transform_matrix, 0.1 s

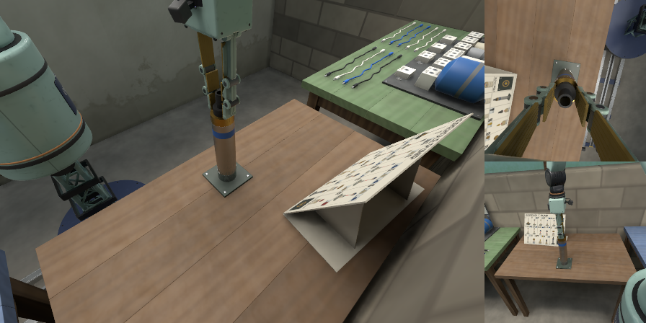R 406 -511 282, 0 0 -100, -2 100 0, 42. Camera 136 -888 584, 44 50 -74, 75 -67 0
matrix: -1.000 -0.017 -0.001 0.406 -0.017 1.000 0.000 -0.511 0.001 0.000 -1.000 0.282; gripper: 0.042

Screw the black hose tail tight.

matrix: -1.000 0.027 0.000 0.406 0.027 1.000 -0.001 -0.511 0.000 -0.001 -1.000 0.282; gripper: 0.033
